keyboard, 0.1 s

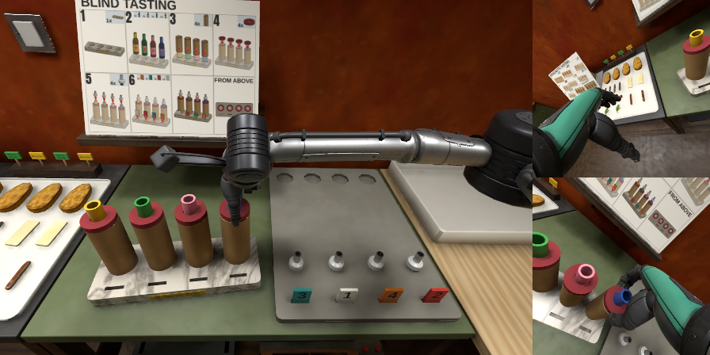R -48 358 363, -3 100 0, -12 0 99, 52, tips 15 12 124, 24 79 125, 6 79 125, -10 42 56, -22 42 51. L -486 297 138, 0 100 0, 37 0 -93, 96, tips 15 12 123, 21 -106 124, 4 -106 125, -13 -107 122, -28 -104 102. Base. Head -22 33. Camera 539, 2 62 78, 100 -3 0

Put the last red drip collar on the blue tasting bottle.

R> x2 thumb -1 -17 2 index 1 9 1 middle 0 8 1
